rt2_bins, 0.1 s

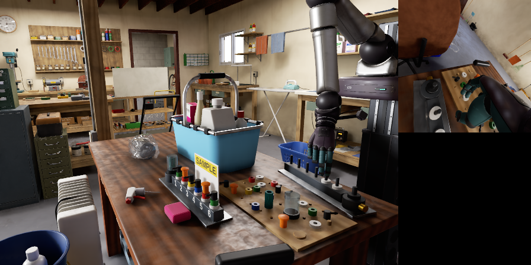R 441 108 113, 0 0 -100, 84 55 -1, 38, tips 15 20 124, 23 73 126, 7 73 125, -10 40 64, -22 39 59. Base. Camera 1165 652 435, -44 -87 -22, -89 45 -3

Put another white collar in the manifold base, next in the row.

0 143 137 128 128 127 129 155 128 128 128 128 128 128 128 128 128 128 128 128 128 128 128 128 128 128
